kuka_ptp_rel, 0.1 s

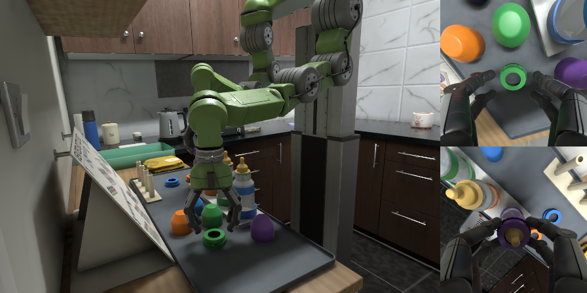R joints -23 -31 79 61 136 126 -155, 449 -43 146, 13 6 -99, 68 -73 4, 35, tips 19 -25 146, 18 26 146, -18 27 146, -18 -26 146. L joints 9 8 56 24 34 -106 -2, 569 275 54, 0 0 -100, -89 45 0, 57, tips 18 37 146, 18 -36 146, -18 -36 147, -18 36 147. Torso joints 834. Base. Camera 804 759 354, -46 -86 -22, -87 48 -5

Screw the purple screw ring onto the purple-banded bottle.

R: PTP_REL {A1 0.03, A2 2.58, A3 -0.06, A4 -3.50, A5 -1.50, A6 2.69, A7 0.33}
R: GRIP(20.9)
L: PTP_REL {A1 -0.01, A2 -0.20, A3 0.18, A4 0.09, A5 0.03, A6 -0.07, A7 0.04}
L: GRIP(57.3)
